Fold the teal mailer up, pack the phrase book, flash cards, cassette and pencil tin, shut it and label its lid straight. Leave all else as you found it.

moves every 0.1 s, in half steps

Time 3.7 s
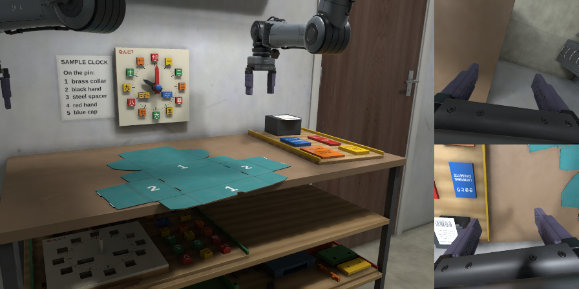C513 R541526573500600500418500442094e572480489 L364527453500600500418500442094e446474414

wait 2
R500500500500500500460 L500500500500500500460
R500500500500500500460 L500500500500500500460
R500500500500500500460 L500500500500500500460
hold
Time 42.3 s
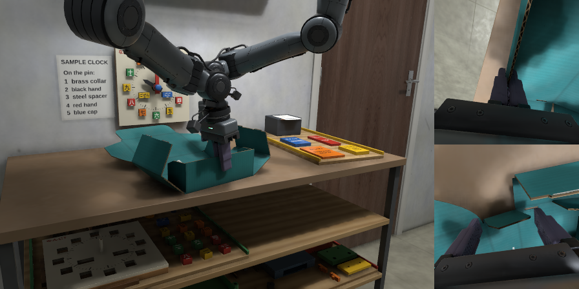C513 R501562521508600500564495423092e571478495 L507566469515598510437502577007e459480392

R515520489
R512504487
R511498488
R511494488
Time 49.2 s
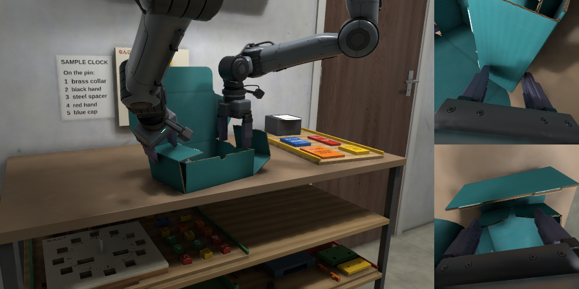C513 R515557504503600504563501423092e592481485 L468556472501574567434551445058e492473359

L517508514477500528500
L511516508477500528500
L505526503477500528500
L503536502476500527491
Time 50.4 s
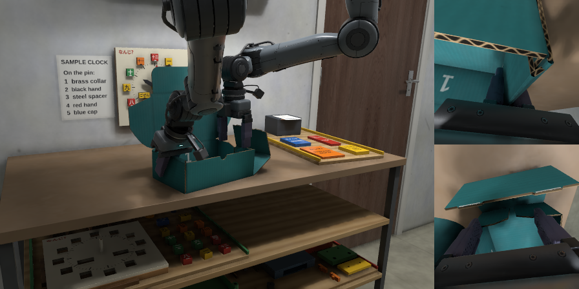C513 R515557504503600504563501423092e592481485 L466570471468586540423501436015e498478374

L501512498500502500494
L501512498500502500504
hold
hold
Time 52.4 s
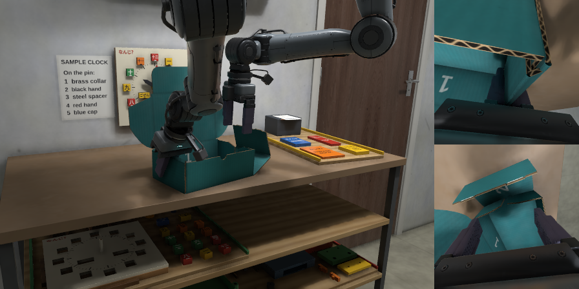C513 R516544500496600507547508412087e596482470 L466570471467586540423500436013e498478374

R508462496501534513500
R506474502498534513500
R508484506498532513500
R505490506495532514500
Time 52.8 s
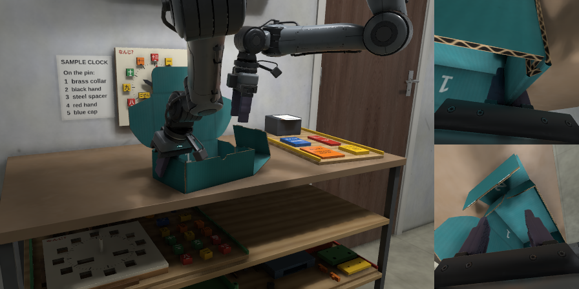C513 R517537499488599508522510403062e602480464 L466570471467586540423500436013e498478374

R509494509495532514500
R506494509494534515500
R509496511495532514500
R507498510494532515500
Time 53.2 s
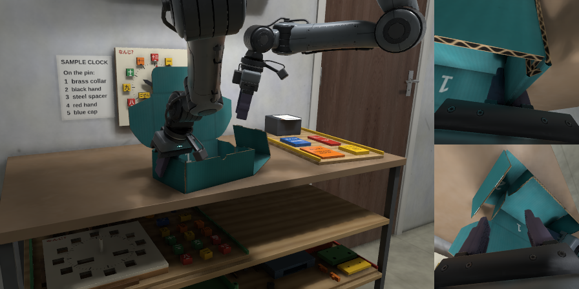C513 R519536501480598508496507400062e607478461 L466570471467586540423500436013e498478374

R509498511492532514500
R510498514492532514500
R508502516491530516500
R512504521490530517500e500494468
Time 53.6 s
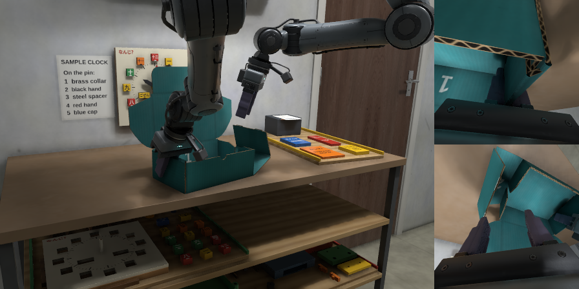C513 R521536505471595508472499404062e610477455 L466570471467586540423500436013e498478374

R512506521488530516500e490498466
R519510526486528517500e476502468
R518514530483526517500e469504475
R520514531483526517500e471506489
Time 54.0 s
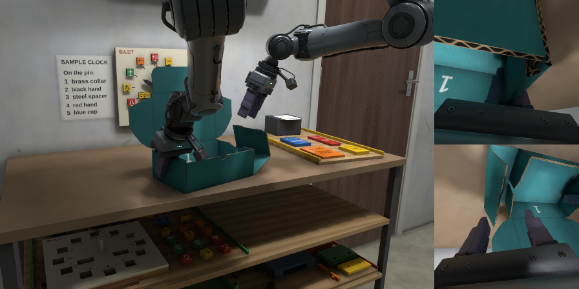C513 R524538510460591505453484413062e606477449 L466570471467586540423500436013e498478374

R520514531483526517500
R521514532482524519500
R520514534482524519500
R520514534483526517500
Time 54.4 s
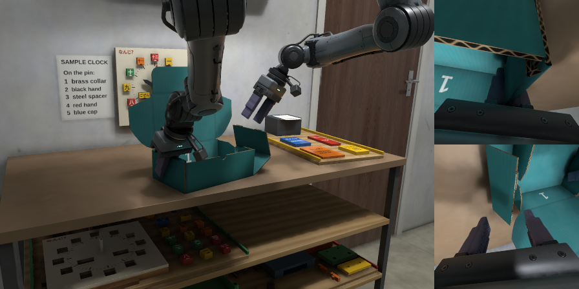C513 R528541517448585502441465427062e602478451 L466570471467586540423500436013e498478374

R520516531484526518500
R520526531485524521500
R516538529485522524500
R508560520489518526500
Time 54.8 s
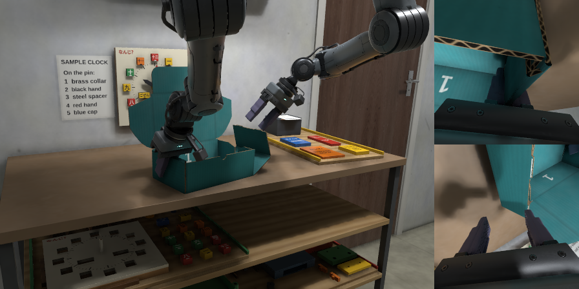C513 R532547524435576503436447444062e601479454 L466570471467586540423500436013e498478374

R497580505492514529500
R474572481489508529500
R455552463484502526500
R450520457486500517500
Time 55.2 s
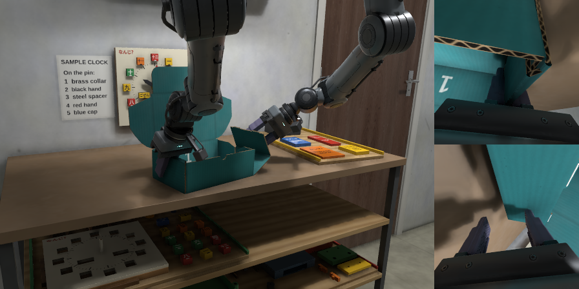C513 R526561521420560501446429454062e596481459 L466570471467586540423500436013e498478374

R456494461493500507500e472502477
R468484470502500497500
R476482478509500487497
R475482477512500484500
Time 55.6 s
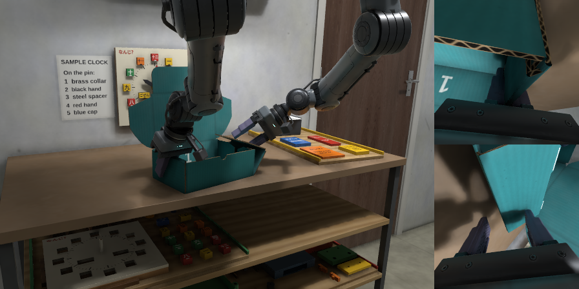C513 R518559514421561501446430454062e592481452 L466570471467586540423500436013e498478374

R468484472512500487496
R465488470514500483500
R467490474518500478500
R472494477521500473500e493478441
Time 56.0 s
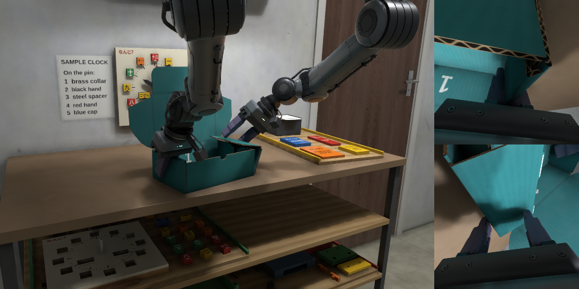C513 R511556508430571508437443447058e588477439 L466570471467586540423500436013e498478374

R477500481523502472496e508480454
R483506486524502473500e510484468
R491514491524500473497e512492484
R496524495523500472500e507498497
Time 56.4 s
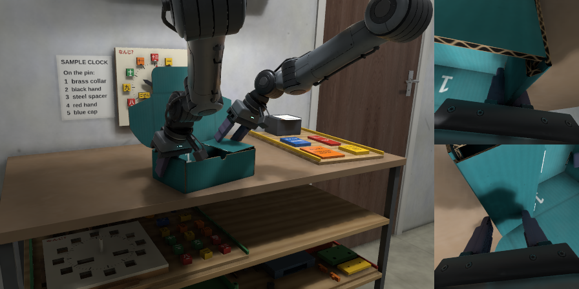C513 R507557505445581522427467440052e590474431 L466570471467586540423500436013e498478374

R503534500524500470494
R507540505524500470500
R511546505523500472490
R518544513517500480500
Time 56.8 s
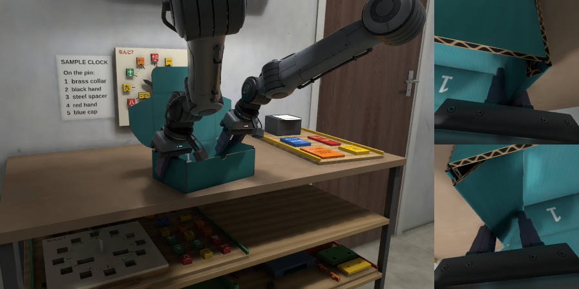C513 R508565506463586536423494436036e588475433 L466570471467586540423500436013e498478374

R518542513507500490490
R518530513502500497481
R515518510
hold
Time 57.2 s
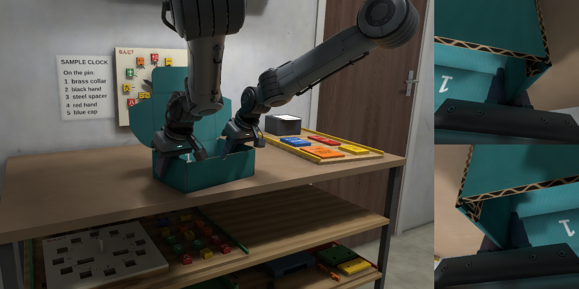C513 R510570507466586539423499436018e587476436 L466570471467586540423500436013e498478374

hold
R509506504501500498497
R509506504501500498496
R508504503501500498490
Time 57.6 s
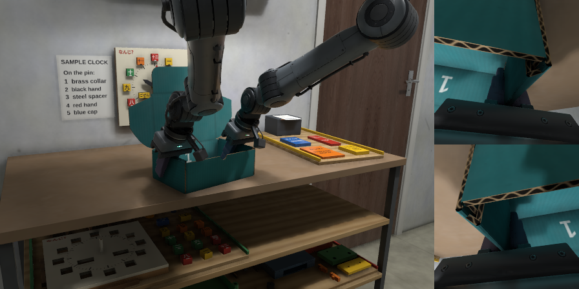C513 R510570508467586539423499436016e587476436 L466570471467586540423500436013e498478374

R509504504502500497510 L500508500499500502510
R510500507506500492506 L497504498495500507507
R513496509508500489500 L491500496493500510500
R518496513 L484500491494500508500
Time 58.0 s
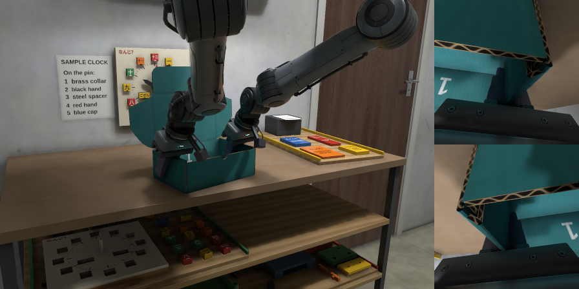C513 R511570508470586541423504436013e587477436 L466570471465586538423496436018e498478375

R521500515 L479502488497500505500
R513508512 L484510488
R512518514504502498500 L482518487
R512522511 L482526487
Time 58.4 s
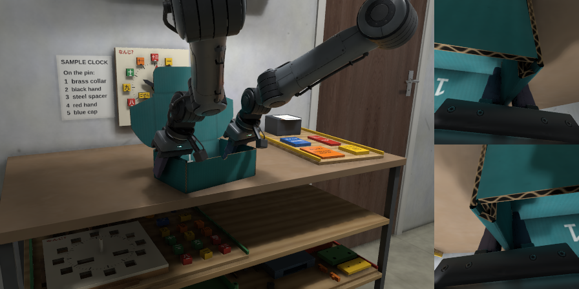C513 R512571509471586542424505436022e587477437 L466571470464585537423495437023e498478375

R513530509 L483532486
R514536508 L484538484
R515538506 L484542481
R514538508
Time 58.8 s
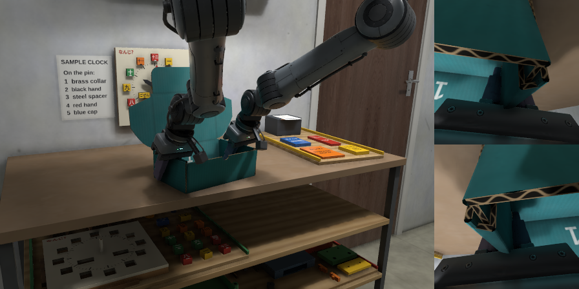C513 R512572509471586541424505436022e587477437 L466572470466586537423496437022e498478376

hold
L482536484
hold
hold
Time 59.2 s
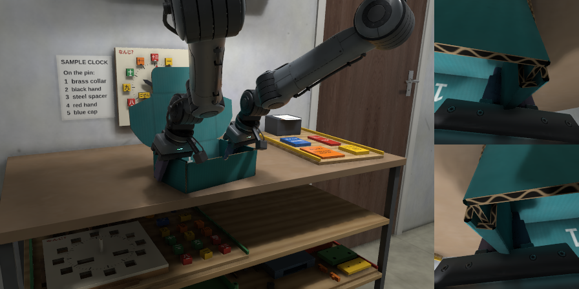C513 R512573508472587540424505436022e586477438 L466573470467587535423496437022e498478376

hold
R513534509
hold
hold
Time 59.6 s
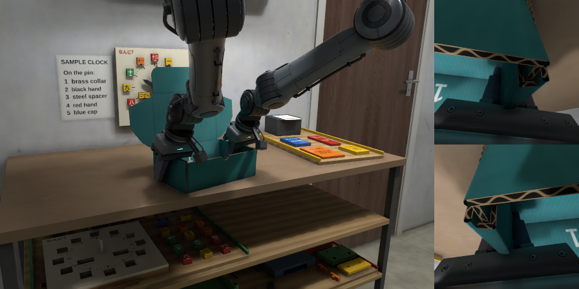C513 R512573508472587540424505436022e586477438 L466573470467588535423496437022e498478376

hold
hold
hold
R512532511
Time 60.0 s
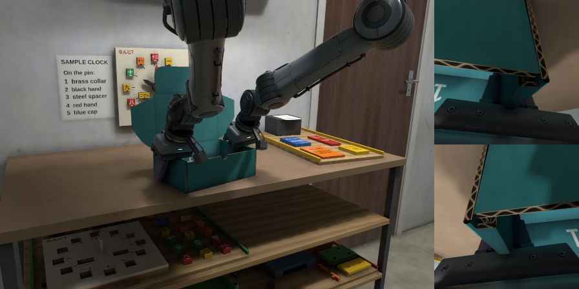C513 R513573508472588539424505436022e586477438 L466573470467588535423496437022e498479376

hold
hold
R498506503506502509518 L490508497511498505518
R488478496501502513500 L500480507513498499500
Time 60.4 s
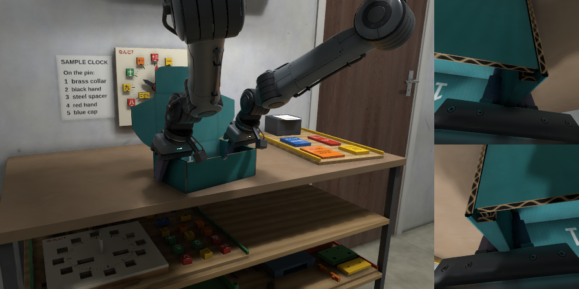C513 R512572508471588537423502436021e586477437 L467572470469588536423499437021e498479376

R491440491497500508500 L503440502505498496500
R503410490491500496500 L506408495495500494500
R521408495487502488500 L506406482489506492500
R532420503485502487540 L501418474486514492500
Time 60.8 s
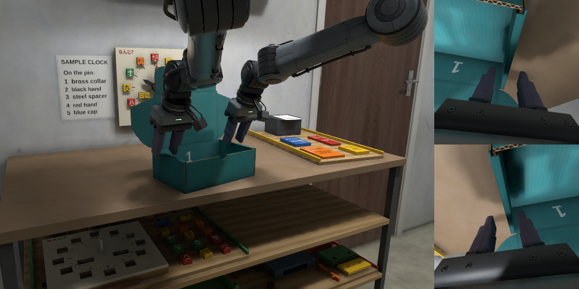C513 R515554506475592530423500437047e590475433 L468554468475592532421500439040e499476369

R554458524485504490540 L493444468487524498500
R574494548485506490540 L486470465490532503500
R585514556485508490500 L481484462492536504500
R584516558487508491500 L480488463494536505500
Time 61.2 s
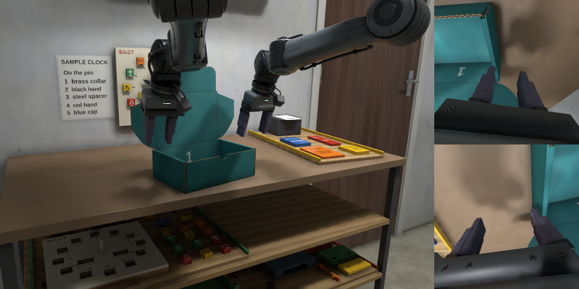C513 R531552516484596520420499440080e591476435 L465546460481594530409495459040e493474360

R584516555487508491500 L480490463494536505500
R585516556487510491500 L481490464494536505500
R584516558487510491500 L480490463494536505500
R584514558487508491500 L480490463492536504500
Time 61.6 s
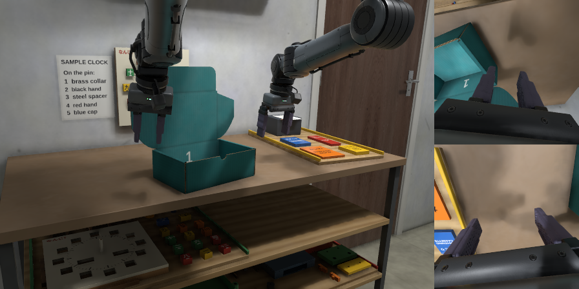C513 R549555529491599511416499446094e585478439 L460544452486594530401489486040e489469351

R583514556487508491500 L481490464492536504500
R584514558487508491500 L481490464494536505500
R585514556487508491500 L481490462492534504500
R580514553489508492500 L480488463493534503500
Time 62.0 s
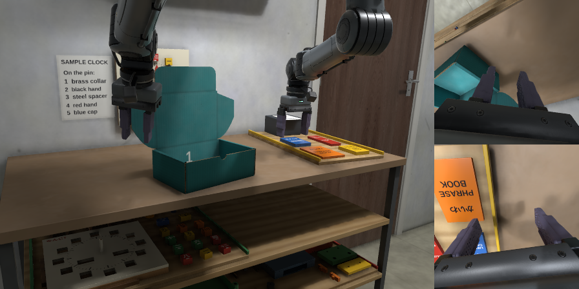C513 R568558541498600502413499451094e581481451 L456541444490596528402486514040e488466346

R547508534493504495500 L481490464493536503500
R515502510497502498500 L482490463494536505500
L480490459494536505500
R498502499 L482490463493534503500
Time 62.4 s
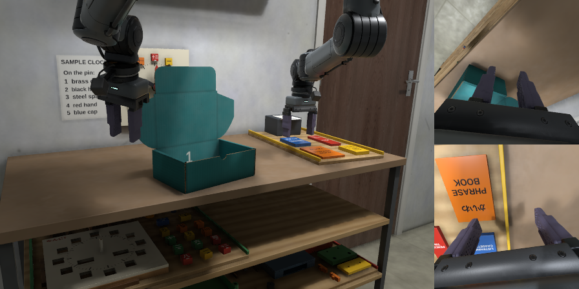C513 R572559543499600499412499453094e581482456 L452538435494597525410484540040e487464344

L490494480494522501500
hold
L500502500500500500500
hold
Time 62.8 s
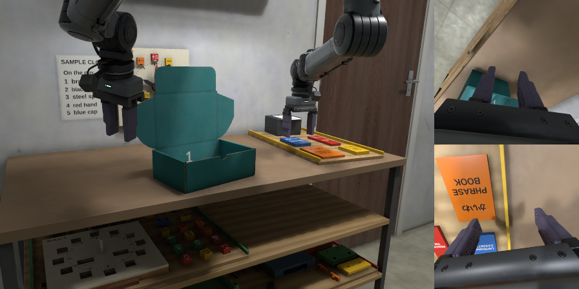C513 R572559544500600499412499453094e581482457 L451538434495597524413484546040e485464344

hold
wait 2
R500502497
R500504497
L499502502
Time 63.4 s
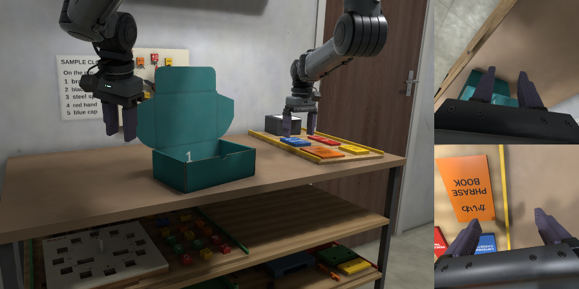C513 R572559543500600499412499453094e581482456 L451538434495597524413484546040e485464343

hold
hold
hold
B499497495
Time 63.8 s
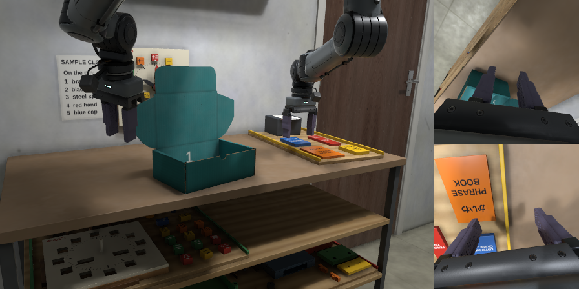C513 R572559543499600499412499453094e581482456 L450538434495597524413484546040e485464344

B496491481
L504500501 B493485467
B493483463
B495486471
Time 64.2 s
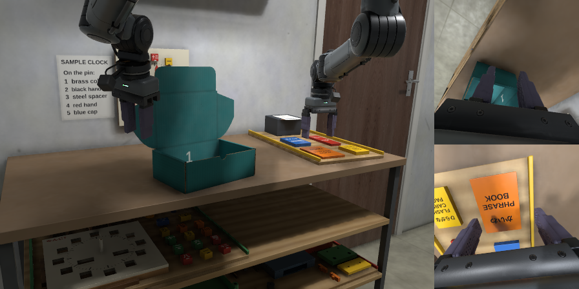C513 R590559541500600499408499461094e590482454 L459538443498597525417484554040e484464349

hold
hold
hold
hold
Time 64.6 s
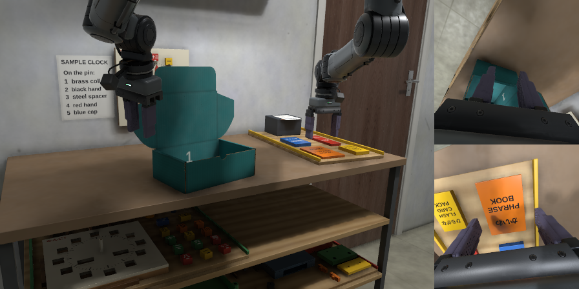C513 R591559540499600499407499462094e592482453 L459538444498597525418484555040e484464351

hold
R500500500
hold
hold
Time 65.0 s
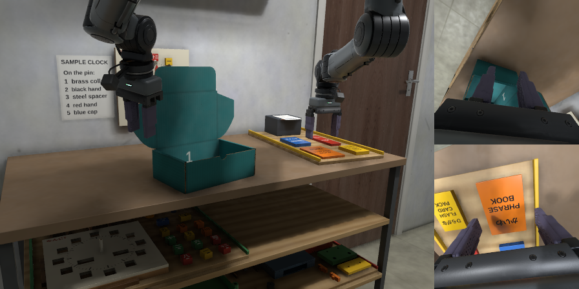C513 R591559541499600499407499462094e592482453 L459538444498597525418484555040e484464351

R510528507495502514500
R516554509490502525500
R504558505493502520500
R500546500
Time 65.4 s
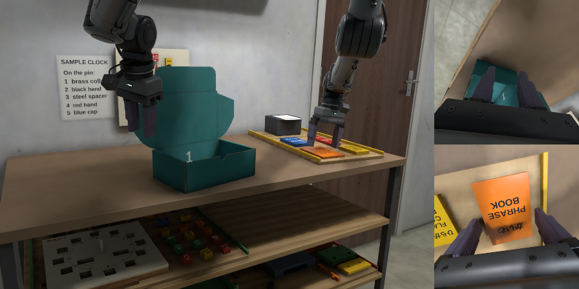C513 R593569542487599495408486464094e583482461 L459538444498597525418484555040e484464351

R496528495499500502500
R491510496501500498500
R492506501506500485500
R496512499510500473500
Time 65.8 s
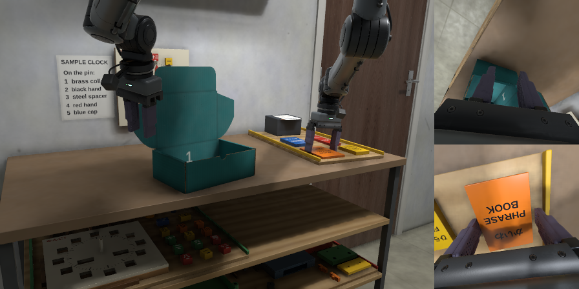C513 R591572542494600497407494463094e586483460 L459538444498597525418484555040e484464351

R501510496508500481500
hold
hold
R499498502500500500490
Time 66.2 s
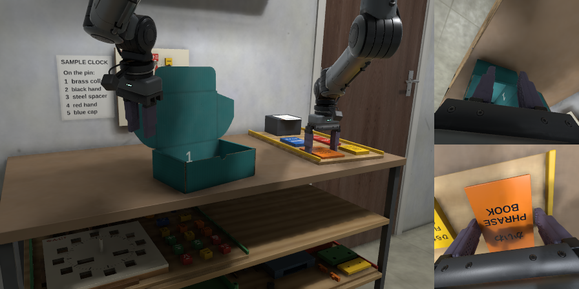C513 R591573541499600500407500463094e591483458 L459538444498597525418484555040e484464351

hold
R500500500
hold
hold
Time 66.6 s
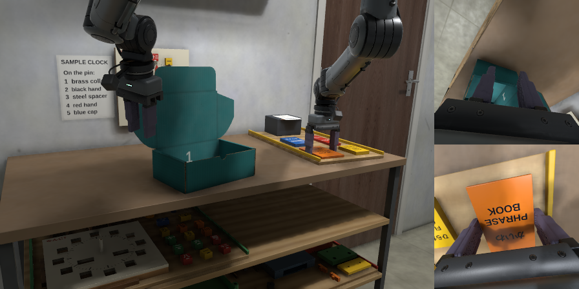C513 R591573541500600500407500464089e591483458 L459538444498597525418484555040e484464351

hold
hold
R500500500500500500493
R500500500500500500504
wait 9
R492462497500484500500
R486424492500468500500
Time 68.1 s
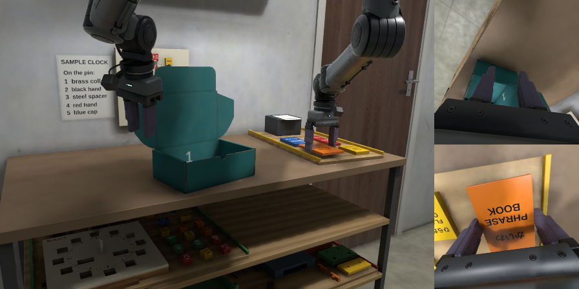C513 R590567541500600500410500456089e591483456 L459538444498597525418484555040e484464351

R481414489500462500500
R474426484500462500500
R459446475500462500500
R444466465498462499500
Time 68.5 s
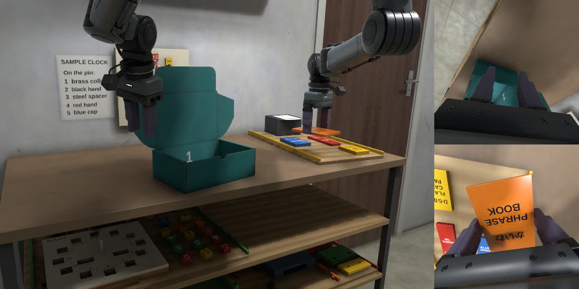C513 R583553536500600501427501432089e595481449 L459538444498597525418484555040e484464351

R433482460498462499500
R425492457499462502500
R422496454499462502500
R420496453499462502500
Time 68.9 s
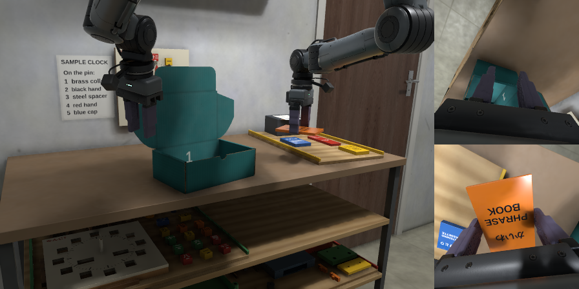C513 R566551526501600500449500414089e601480445 L459538444498597525418484555040e484464351

R422494454500462500500
R422494454502462501500
R422496454499464502500
R420496453499464502500
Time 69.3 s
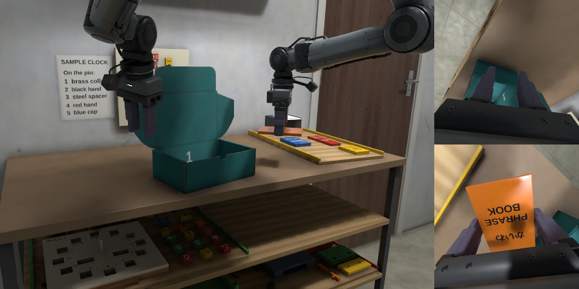C513 R549550516500600500476500403089e607480448 L460538444498597525418484555040e484464351

R420494453500462500500
R425496454500462500500
R424496455499462502500
R420496453499462502500
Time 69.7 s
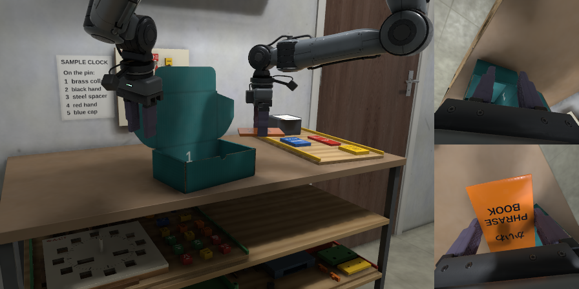C513 R532549506500600500505500400089e607481455 L459538444498597525418484555040e484464351

R420498453500462500500
R422500454500464500500
R423500453499464502500
R422500451499462502500
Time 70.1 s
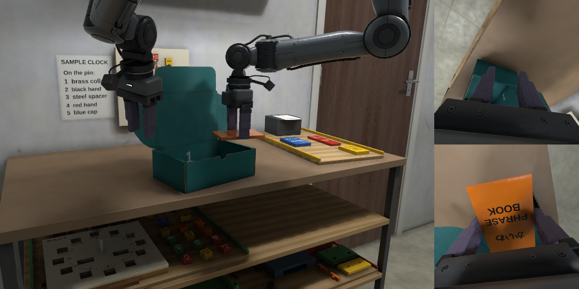C513 R515549495500600500533500406089e600483463 L459538444498597525418484555040e484464351

R422502451500462500500
R422502454500462500500
R422502454497462500500
R428502456497466500500
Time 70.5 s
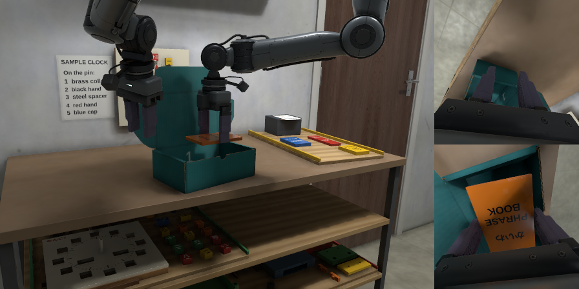C513 R498550485500600500559500419089e587483468 L459538444498597525418484555040e484464351

R455500473500480500500
hold
R503500500
hold
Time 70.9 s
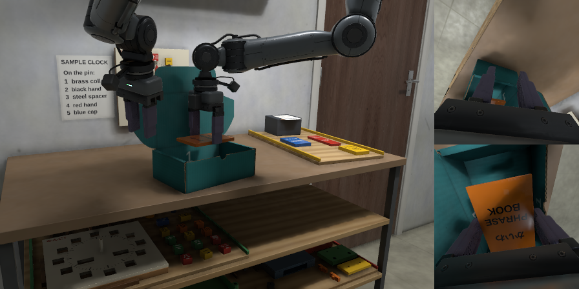C513 R494550483500600500563500422089e582482469 L460538444498597525418484555040e484464351

R500506500
R500540503500498500500
R501576506500496500500
R500592507
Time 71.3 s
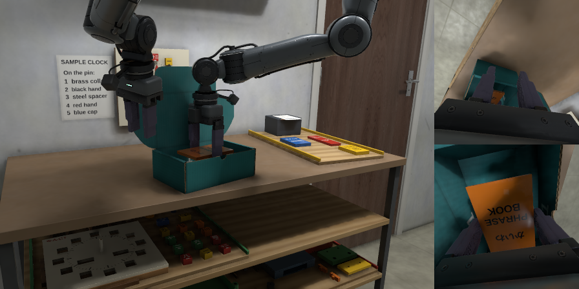C513 R494562483501600500564499424089e580482471 L459538444498597525418484555040e484464351

R499590504499496502500
R500568503
R499542502502500501510
R500520500
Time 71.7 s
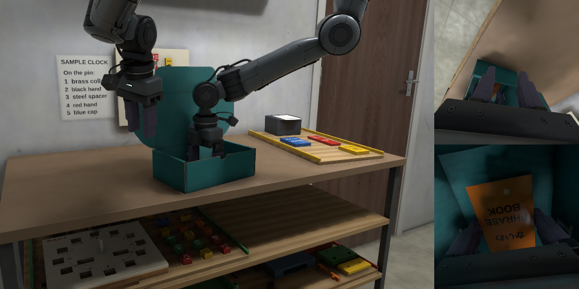C513 R494575484500600500565500424089e575480475 L459538444498597525418484555040e484464351

R500506500500500500500
hold
hold
hold
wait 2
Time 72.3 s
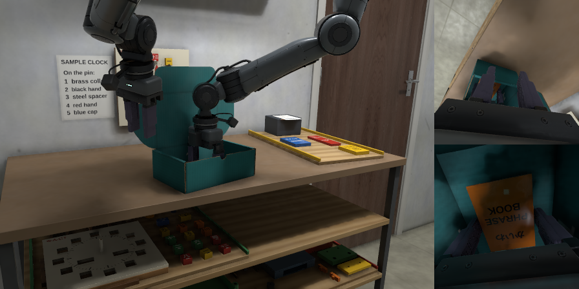C513 R494575484500600500565500424094e574480475 L459538444498597525418484555040e484464351

hold
R502454497500514500500
R505408493500530500500
R511392495500536500500
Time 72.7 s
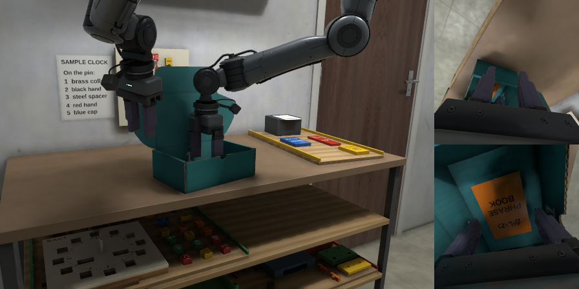C513 R495562483500600500554500416094e579482472 L459538444498597525418484555040e484464351

R516400502500536500488
R539430521500538500500
R564462541500538500500
R584486555500536497500
